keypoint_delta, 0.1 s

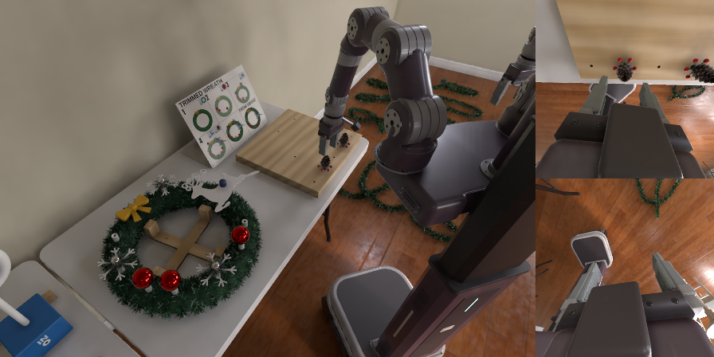R 862 587 1020, 0 100 0, 96 0 28, 94. L 235 767 961, 0 100 -1, 69 1 72, 58. Base. Camera 1652, 0 70 72, 100 0 0

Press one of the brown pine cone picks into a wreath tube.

R500500500500500500500500500 L500500500 B500500500
